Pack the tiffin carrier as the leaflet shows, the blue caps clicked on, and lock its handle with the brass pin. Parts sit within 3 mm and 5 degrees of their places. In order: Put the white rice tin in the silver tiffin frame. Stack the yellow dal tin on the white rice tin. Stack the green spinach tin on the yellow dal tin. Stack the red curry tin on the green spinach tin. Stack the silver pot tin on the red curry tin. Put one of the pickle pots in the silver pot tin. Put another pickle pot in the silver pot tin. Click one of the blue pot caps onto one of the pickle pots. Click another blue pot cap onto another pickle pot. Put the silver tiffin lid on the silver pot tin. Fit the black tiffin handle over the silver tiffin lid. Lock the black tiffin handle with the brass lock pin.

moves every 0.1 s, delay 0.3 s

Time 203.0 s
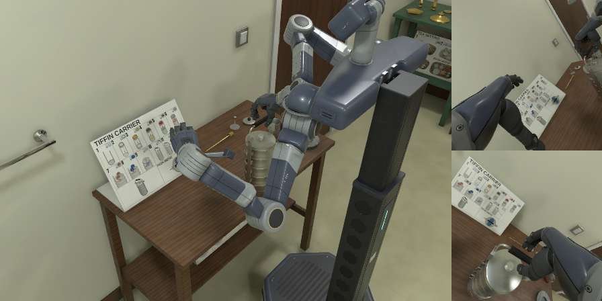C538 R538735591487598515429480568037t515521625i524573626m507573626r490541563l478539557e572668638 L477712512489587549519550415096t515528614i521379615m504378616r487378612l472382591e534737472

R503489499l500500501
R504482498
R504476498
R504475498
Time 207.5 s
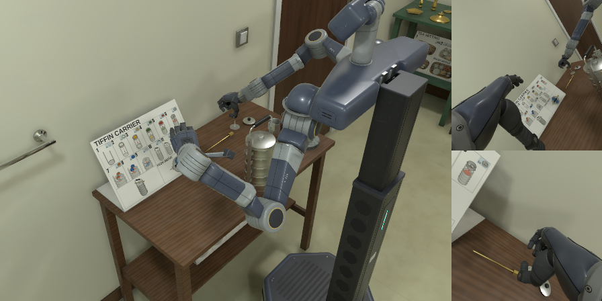C538 R505783667487599505427487567017t517524607i517569608m506544575r490540566l479539560e597699666 L477711512489587549519550415096t515528614i521379615m504378616r487378612l472382591e534737472

R499531504497500497500
R500518501
hold
R502500500
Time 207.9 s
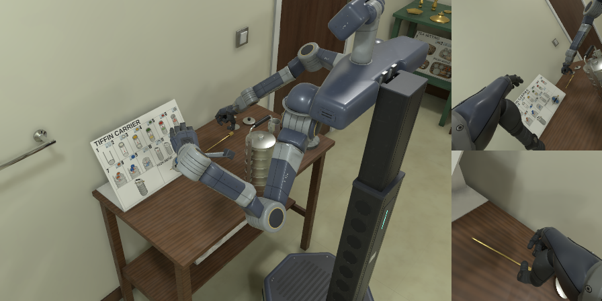C538 R503804671495600496426499567017t517524607i517569608m506544575r490540566l479539560e591710660 L477712512489587549519550415096t515528614i521379615m504378616r487378612l472382591e534737472

hold
hold
R503509498
R504518497499501500500
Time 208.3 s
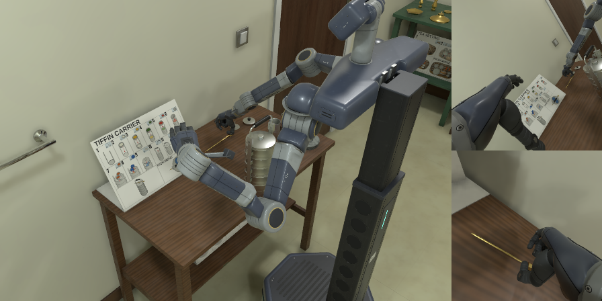C538 R503807671495600495426500567017t517524607i517569608m506544575r490540566l479539560e591711659 L477712512489587549519550415096t515528614i521379615m504378616r487378612l472382591e534737472

R503521497
R502519499
R502515500
R501509500
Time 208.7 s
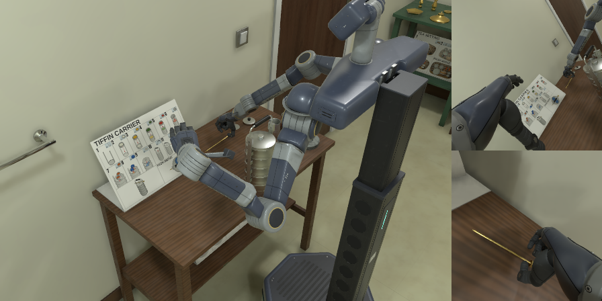C538 R504812670495600494427500568017t517524607i517569608m506544575r490540566l479539560e590716657 L477712512489587549519550415096t515528614i521379615m504378616r487378612l472382591e534737472

R501504500
hold
Ri499501500
Rt500504500i500496500
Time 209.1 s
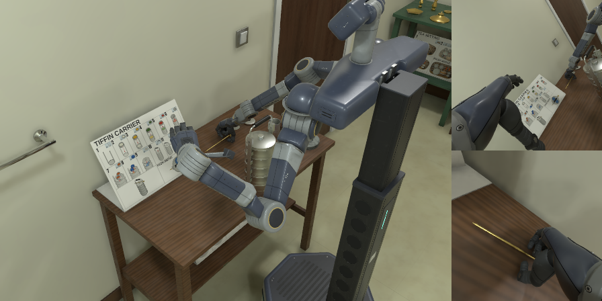C538 R504817670495600494427500568017t517524606i517569607m506544575r490540566l479539560e589719655 L477712512489587549519550415096t515528614i521379615m504378616r487378612l472382591e534737472

Rt500505500
Rt501505500i501496500
Ri501496501
R502502499i500496501
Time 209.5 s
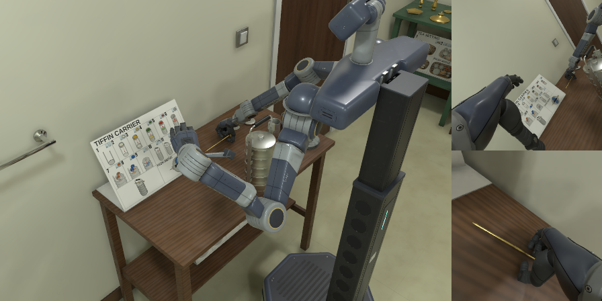C538 R504817670495600494427500568015t517525606i517567607m506544575r490540566l479539560e589720654 L477712512489587549519550415096t515528614i521379615m504378616r487378612l472382591e534737472

Rt500502501i500496501
Rt500503500i500495500
Rt500504500
Rt500504500i500495500
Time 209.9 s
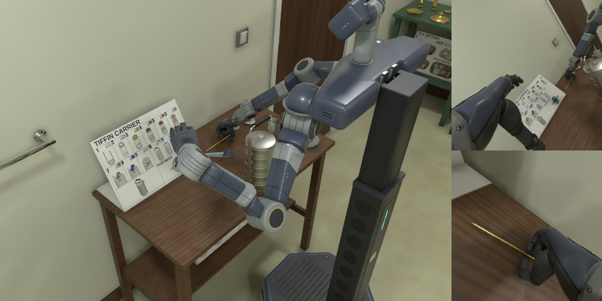C538 R504817670495600494427500568009t518529606i518562607m506544575r490540566l479539560e589720654 L477712512489587549519550415096t515528614i521379615m504378616r487378612l472382591e534737472

hold
Rt500503501i500496501
Ri500496501
Rt500503500i500496500
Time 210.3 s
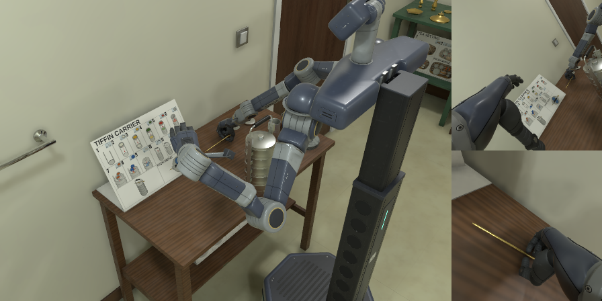C538 R504818670495600495427500568002t517533606i519557607m506544575r490540566l479539560e589720654 L477712512489587549519550415096t515528614i521379615m504378616r487378612l472382591e534737472

Rt500503500i500496500
Rt500499500i500499500
Rt501502498i501497498m500500498r500500499l500500498
Rt501506496i502493496m500500497r500500497l501500497
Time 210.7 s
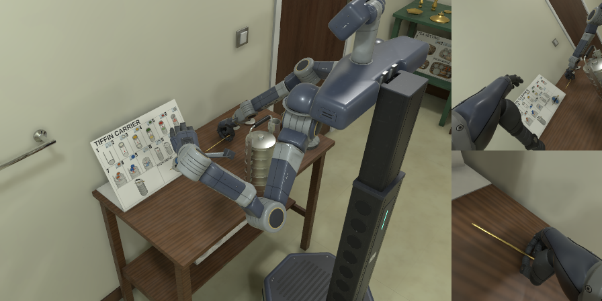C538 R504817670495600495427500568000t518536606i519553608m506544574r490540566l479539560e589720654 L477712512489587549519550415096t515528614i521379615m504378616r487378612l472382591e534737472

Rt501509495i502492495m500500497
Rm500500497r500500497l501501497
Rt501509496i499493497m500500497r500500497
Rt502508497m500500497r500500497l500500498
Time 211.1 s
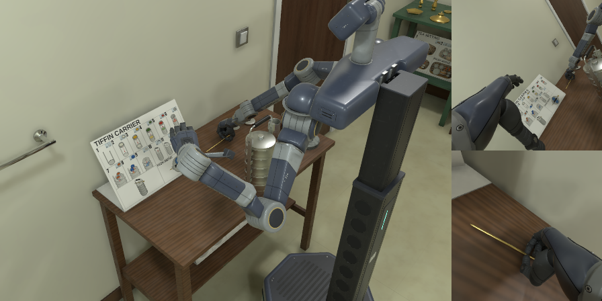C538 R504818670495600494427500568000t518537605i522551606m506544572r490540563l479539557e589720654 L477712512489587549519550415096t515528614i521379615m504378616r487378612l472382591e534737472

Rm500500497r500500497l500500498
Rm500500497l500500498
R501501498t503509496m500500497r500501497l500501498e496498498
R500499494
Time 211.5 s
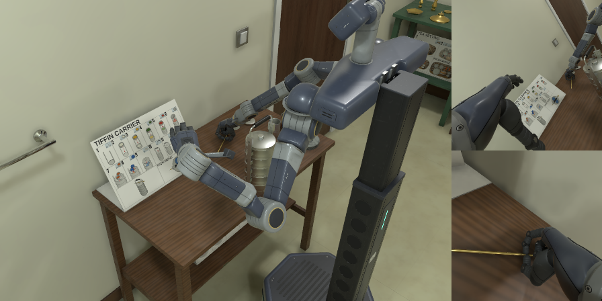C538 R504818670495600495427500568000t517538605i524550606m506544568r490540560l479540555e589720654 L477712512489587549519550415096t515528614i521379615m504378616r487378612l472382591e534737472

R497498489m500501497l500501498
R494498485i497493495r500501499
R493498483
R494499483
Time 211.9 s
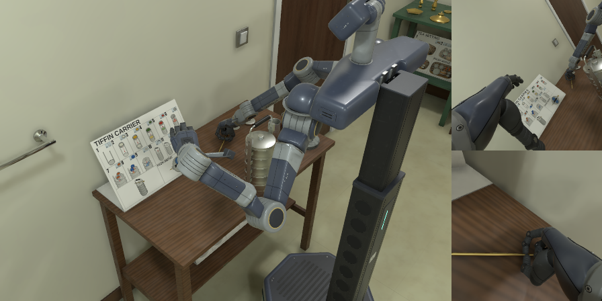C538 R503818668495600494427500568000t517538605i525550607m506544564r490541557l478541552e588719654 L477712512489587549519550415096t515528614i521379615m504378616r487378612l472382591e534737472

R496501486t504508496i502493496r499501499l500501499
R499501493
hold
Ri498491494r500501500
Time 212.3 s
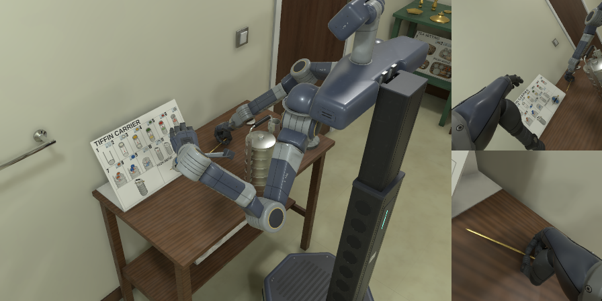C538 R500817661495600494427500568000t518538605i520552607m506545563r490542556l478541551e585719651 L477712512489587549519550415096t515528614i521379615m504378616r487378612l472382591e534737472

hold
Rt501506497i498491494
Rt501502499i502497498
Rt501500500i505500500r500499500
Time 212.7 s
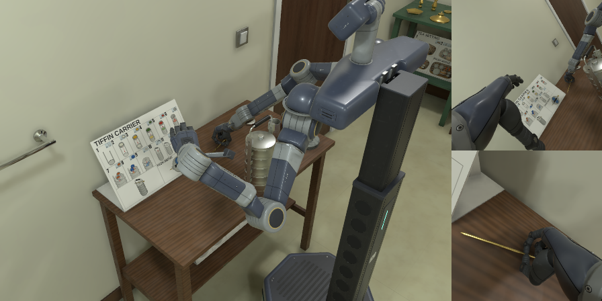C538 R500818661495600494427500568000t519538605i520552607m506545563r490543556l478542551e585719651 L477712512489587549519550415096t515528614i521379615m504378616r487378612l472382591e534737472

Rt501499500i504502501
Rt501497501i503503501
Rt500496500i502504500
Rt498487500i500516501m500499505r500499504l501498504
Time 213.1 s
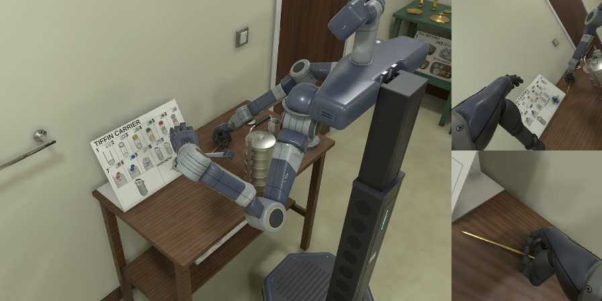C538 R500818661495600494427500568000t519536605i524552607m506545563r490542556l478542550e585719651 L477712512489587549519550415096t515528614i521379615m504378616r487378612l472382591e534737472

Rt497487499i494521500m500498507l501497504
Rt497486502i490519500m500499507r500499507l500499504
Rt498492501i488511499m500500506l500499502
Rt500500501i496499500r500500505l501499505
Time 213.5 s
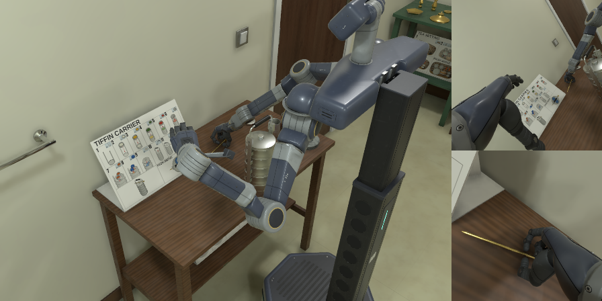C538 R500818661495600494427500568016t518525605i524567607m506543567r490541559l478540554e585719651 L477712512489587549519550415096t515528614i521379615m504378616r487378612l472382591e534737472

Rt500509498i501489498m500501501r500500501l501500503
Rt501515497i502483496m500500497r500500497l500501499
R501500500t502516496i503485495r500500497l501500497
Rt502511497i502490497m500500497r500500497l501501498
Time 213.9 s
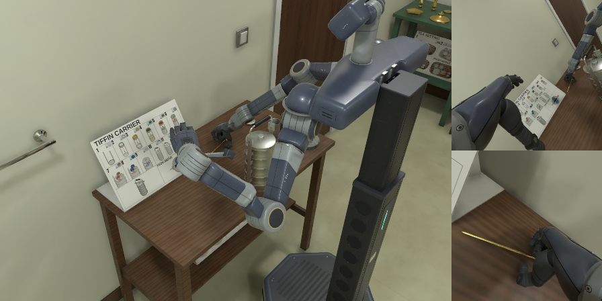C538 R500818661495600494427500568021t516522606i517571606m506543573r490540565l479539558e585719651 L477712512489587549519550415096t515528614i521379615m504378616r487378612l472382591e534737472

Rt499492503i498509505m500500502r500500502l500500502
R502497500t499488504i498512505m500500505r500501503l500500502
R502489500
R503481502i499504501r500500502l500500502e501485509
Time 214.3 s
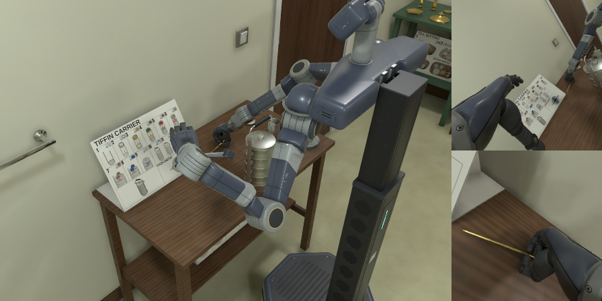C538 R500818661495600494427500568002t518535603i519560604m506543570r490540562l479540556e585720651 L477712512489587549519550415096t515528614i521379615m504378616r487378612l472382591e534737472

R507479508500497500500
R512481515500494500500
R514486517500494500500
R513490515500495500500i500499500
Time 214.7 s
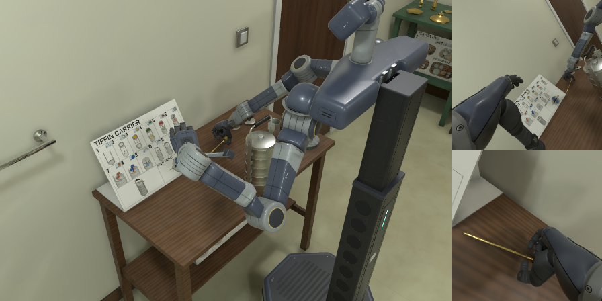C538 R501811662495600495425500567017t517525606i517570608m506543574r490541566l479539559e587714655 L477712512489587549519550415096t515528614i521379615m504378616r487378612l472382591e534737472

R508495508
R503498502
hold
hold
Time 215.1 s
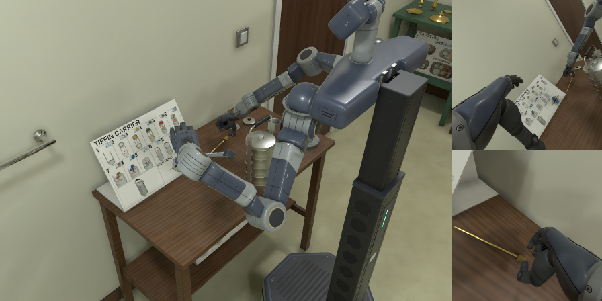C538 R505807668496600495421500561017t517524606i517569608m506543574r490541566l478540559e593710661 L477712512489587549519550415096t515528614i521379615m504378616r487378612l472382591e534737472

R500509500500497500500
R499518500500494500500
R500521499500495500500
R501519499
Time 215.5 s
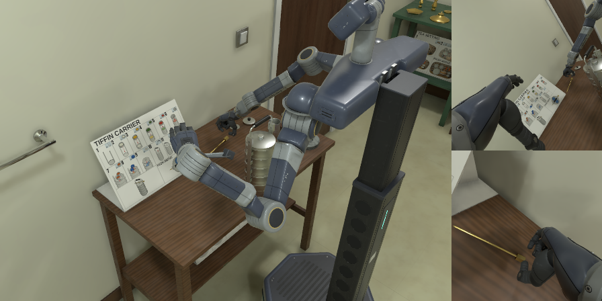C538 R505808668496600494420500560017t517524606i517569608m506543574r490541566l478540559e592712660 L477712512489587549519550415096t515528614i521379615m504378616r487378612l472382591e534737472

R501514500
R501509500e500512494
R502504500
hold
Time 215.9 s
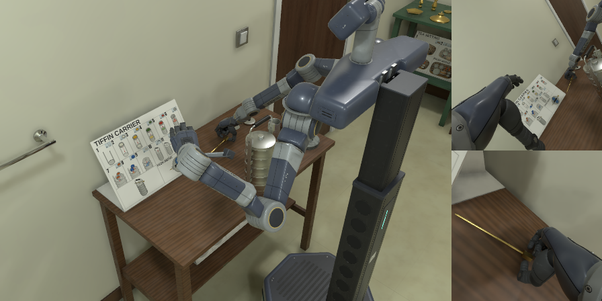C538 R504817668497600494417501556017t517524606i517569608m506543574r490541566l479540559e591718656 L477712512489587549519550415096t515528614i521379615m504378616r487378612l472382591e534737472

Ri500501500
Rt500504500i500496500
Rt500505500
Ri500496500
Ri500496500
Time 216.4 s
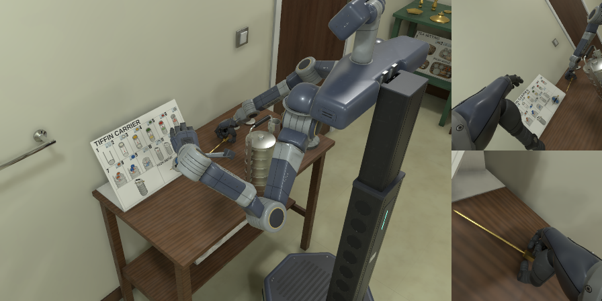C538 R504817668496600494417500556017t517524606i517569607m506543574r490541566l479540559e591719656 L477712512489587549519550415096t515528614i521379615m504378616r487378612l472382591e534737472

Ri500496501
Rt500502501i500496501
Rt500503500i500496500
Rt500499500i500495500
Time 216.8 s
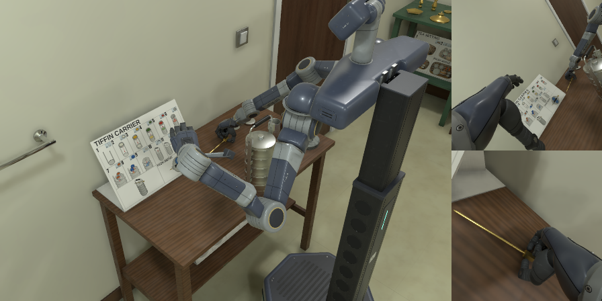C538 R504817668496600494417500556009t517529606i518563607m506543574r490541566l479540559e591719656 L477712512489587549519550415096t515528614i521379615m504378616r487378612l472382591e534737472

Rt500499500i500499500
Rt501504499i501497499m500500499r500500499
Rt501509497i501494497m500500497r500500497l500500498
Rt501511496i501492496m500500497l501500497
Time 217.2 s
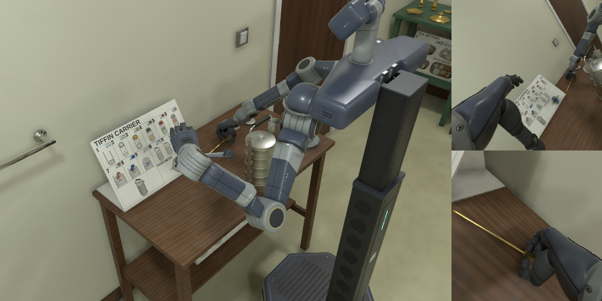C538 R504817668496600494417500556007t517529606i518560608m506543574r490541566l479540559e591719656 L477712512489587549519550415096t515528614i521379615m504378616r487378612l472382591e534737472

Rt501509496m500500497r500500497
Rt501510496i502490496m500500497r500500497l501501498
Rm500500497r500500497l500500498
Rm500500497r500500497l500500498
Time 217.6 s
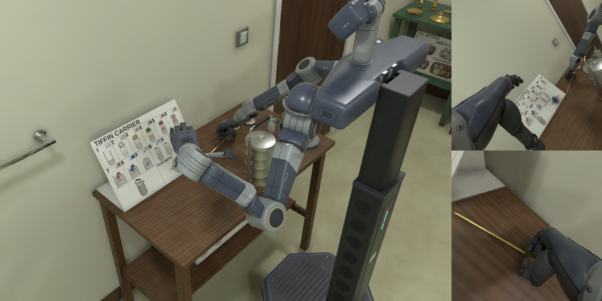C538 R504818668496600494417500556004t517532606i518559607m507543570r490540563l479540557e591720656 L477712512489587549519550415096t515528614i521379615m504378616r487378612l472382591e534737472

hold
Ri501491496m500500497r500501497l500501498
R502498499
R502494499
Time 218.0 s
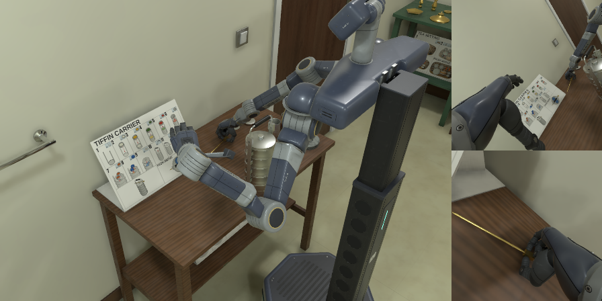C538 R504818668496600494417500556003t518533606i519559607m507543567r490540559l479540554e591720656 L477712512489587549519550415096t515528614i521379615m504378616r487378612l472382591e534737472

R502488500m500501498r499501499l500501498
R503483500
R511474498
R521466497499501501500m500501499r500501499
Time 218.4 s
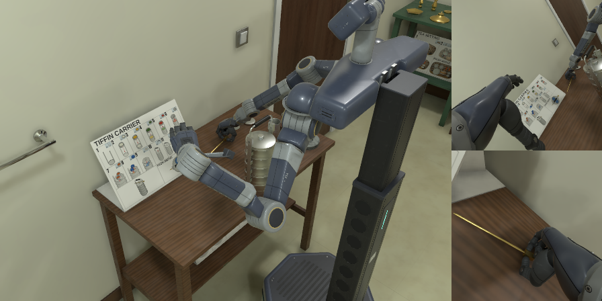C538 R505815668496600494417500556004t517533606i518559607m507544564r490541557l478541552e592718658 L477712512489587549519550415096t515528614i521379615m504378616r487378612l472382591e534737472

R532466496498502501500e533476526
R541469495497503501500e539478524
R546470494497503501500e545481521
R546469494498503501500e544482516
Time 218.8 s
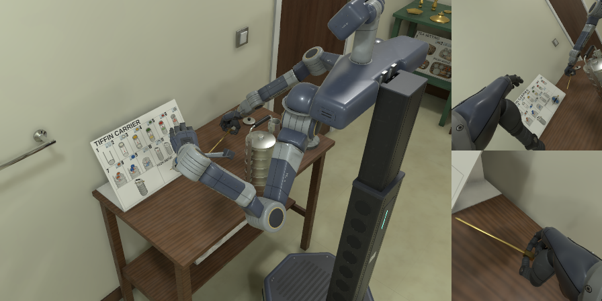C538 R512802667495600493418500557004t517533606i518559607m507545562r490543556l478542551e603709667 L477712512489587549519550415096t515528614i521379615m504378616r487378612l472382591e534737472

R545470494498503501500e543481512
R545470493497503501500e545479509
R545470493497503501500e545480505
R545470494498503501500e544479501
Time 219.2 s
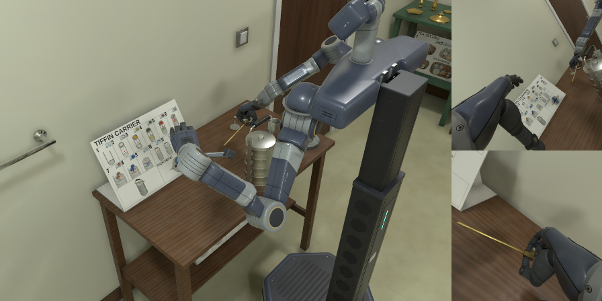C538 R532789665492599491421499561004t517533606i518559607m507545562r490543556l478542551e623701675 L477712512489587549519550415096t515528614i521379615m504378616r487378612l472382591e534737472

R545470494498503501500e545475498
R545470494497503501500e545473493
R545470494497503501500e547470489
R545470493498502501500e547467484
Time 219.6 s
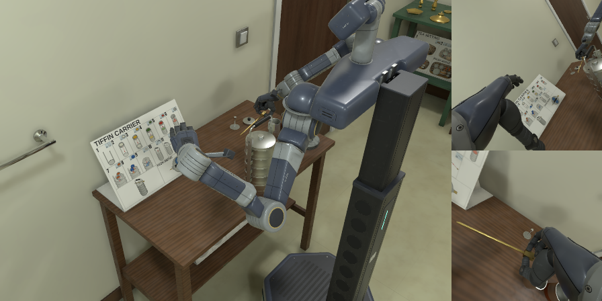C538 R551775662489599489424499565004t517533606i518559607m507545562r490543556l478542551e644692675 L477712512489587549519550415096t515528614i521379615m504378616r487378612l472382591e534737472

R544471493498502501500e545465478
R542472494497503501500
R533478495e535474474
R523485496499501500500e526488479
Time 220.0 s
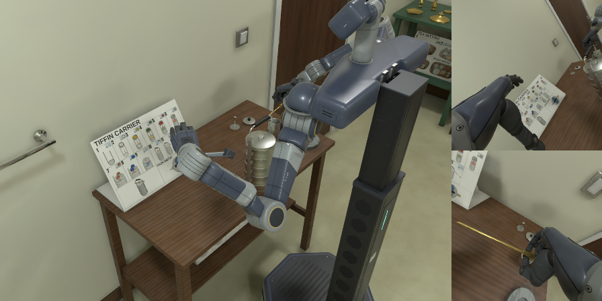C538 R570762659487598487427499568004t517533606i518559607m507545562r490543556l478542551e665679668 L477712512489587549519550415096t515528614i521379615m504378616r487378612l472382591e534737472

R512493498499501500500e514496489
R504498500
hold
hold
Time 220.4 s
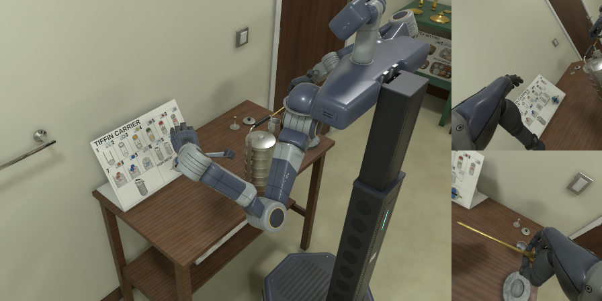C538 R581755657486598485429500570004t517533606i518559607m507545562r490543556l478542551e677672659 L477711512489587549519550415096t515528614i521379615m504378616r487378612l472382591e534737472

hold
Re505509499
Re509518498
Re509519498
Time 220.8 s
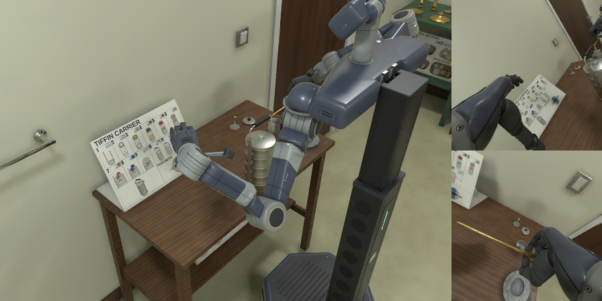C538 R580755658486598485429501570004t517533606i518559607m507545562r490543556l478542551e677671659 L477712513489587549519550415096t515528614i521379615m504378616r487378612l472382591e534737472

R501499500
hold
hold
hold
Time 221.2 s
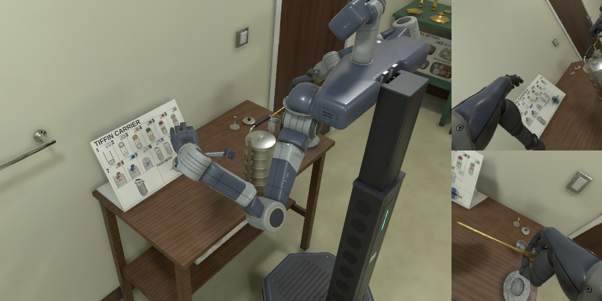C538 R581755658486598484429501570004t517533606i518559607m507545562r490543556l478542551e680678658 L477711512489587549519550415096t515528614i521379615m504378616r487378612l472382591e534737472

B494500500
B480499500
B467499500
B464499500
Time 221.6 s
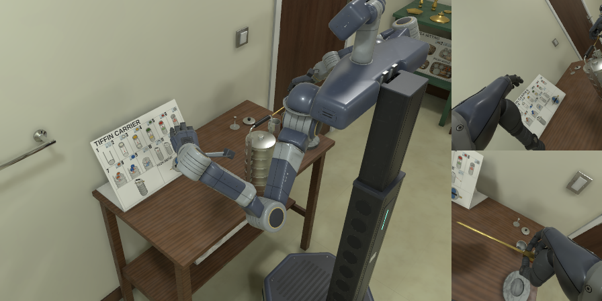C538 R581755657486598484429501570004t517533606i518559607m507545562r490543556l478542551e681678658 L477712512489587549519550415096t515528614i521379615m504378616r487378612l472382591e534737471

B471499500
B485499500
hold
hold
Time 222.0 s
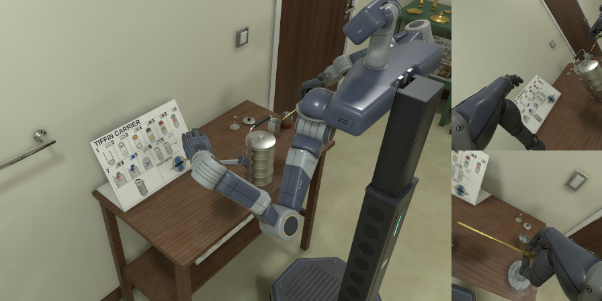C538 R594754646485598485429500570004t517533606i518559607m507545562r490543556l478542551e692677648 L490711501488586549519551416096t515528614i521379615m504378616r487378612l472382591e545737462

hold
hold
hold
hold
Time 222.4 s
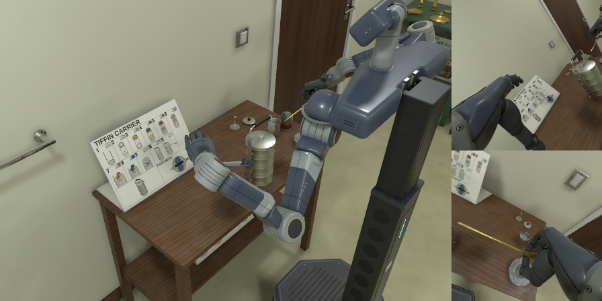C538 R591756649486598484429501570004t517533606i518559607m507545562r490543556l478542551e692678649 L487712504490587548519549415096t515528614i521379615m504378616r487378612l472382591e545737462

hold
hold
hold
R499499499498500502500 L505506508501499500500
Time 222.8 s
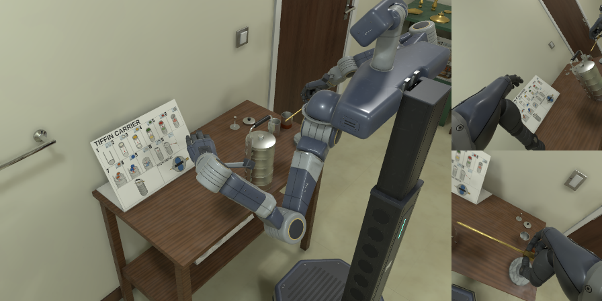C538 R593755647486598485429500570004t517533606i518559607m507545562r490543556l478542551e692678648 L489711502489587549519550416096t515528614i521379615m504378616r487378612l472382591e546737462

R498498496497500504500 L512513515502499501500
R495498492497500504500 L517522523503498501500
R492499490498500503500 L520528531503497501500e519537536
R488499488 L521531536504497501500e520540549
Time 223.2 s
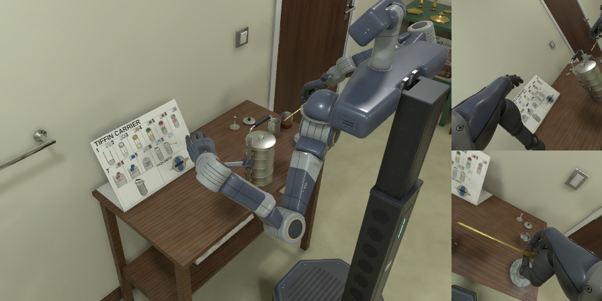C538 R591755647483597482429500570004t517533606i518559607m507545562r490543556l478542551e693678648 L491715506488586550519551416096t515528614i521379615m504378616r487378612l472382591e548741465

R486499486 L521532537504497501500e524537555
R486500485 L521532536504497501500e528531559
R487500485 L522531535504498502500e532524561
R488499485 L523531535503498502500e539516560
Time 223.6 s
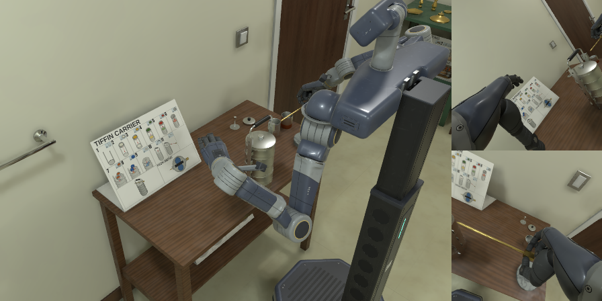C538 R586755642481596481429500570004t517533606i518559607m507545562r490543556l478542551e689684652 L499728521484583554523556420096t515528614i521379615m504378616r487378612l472382591e558758485

R490499487 L522532535503497501500e545508559
R495499493 L522532535504497501500e549500556
R499499497 L522532535504497501500e552492552
L521531534504497501500
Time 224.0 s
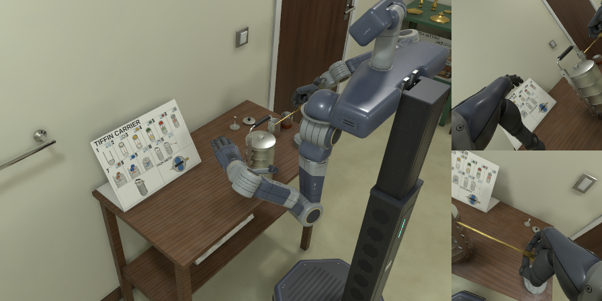C538 R580755636481596481429500570004t517533606i518559607m507545562r490543556l478542551e681690657 L508742538480579557525561425096t515528614i521379615m504378616r487378612l472382591e575765512

L520530532504497501500
L516524526
L511516517502499500500
L506508507
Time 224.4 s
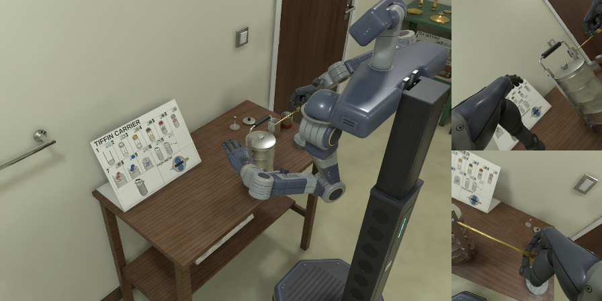C538 R580755635481596481429500570004t517533606i518559607m507545562r490543556l478542551e680690658 L517756554476575561527566430096t515528614i521379615m504378616r487378612l472382591e598759533

hold
hold
L500499499
hold
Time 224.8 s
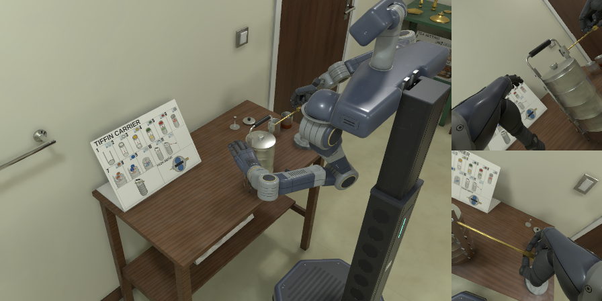C538 R580755635481596481429500570004t517533606i518559607m507545562r490543556l478542551e680690657 L521761559475574562528567431096t515528614i521379615m504378616r487378612l472382591e604755538

hold
L499500498
R499499498
L499500498
hold
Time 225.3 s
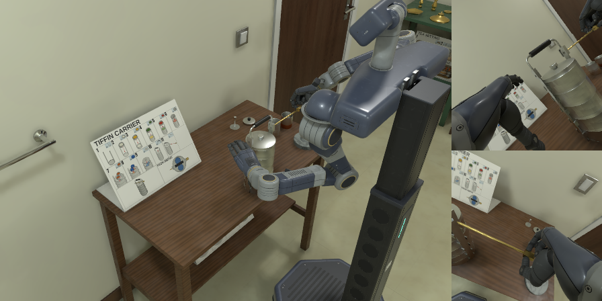C538 R580755635481596480429500570004t517533606i518559607m507545562r490543556l478542551e680690657 L520761559475574562528567431096t515528614i521379615m504378616r487378612l472382591e604755538

hold
hold
R502499497499501500500
R503499495
hold
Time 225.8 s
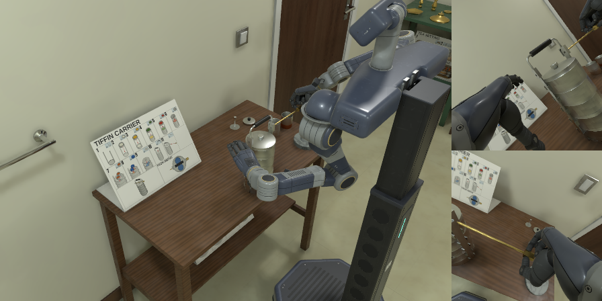C538 R580755635481596481429500570004t517533606i518559607m507545562r490543556l478542551e680691658 L520761558476574562528567431096t515528614i521379615m504378616r487378612l472382591e604755537

hold
Rt501509494i502492497
hold
hold
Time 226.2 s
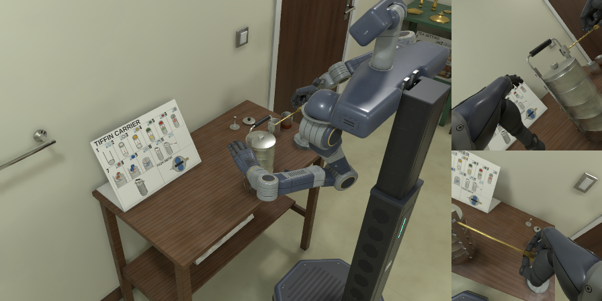C538 R580754634480596480430501571004t517533606i518559607m507545562r490543556l478542551e680691657 L520761558475574562528567431096t515528614i521379615m504378616r487378612l472382591e604755537

R498499497500499501500
R496498495
R495499494
R495499494
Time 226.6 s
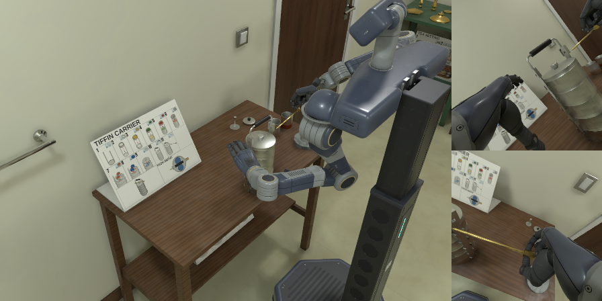C538 R580754634480596480429500571003t518534605i520559608m507545562r490543556l478542551e680691657 L520761558476574562528567431096t515528614i521379615m504378616r487378612l472382591e604755537

R496499494
R497499495
hold
Rt501507496i500490495
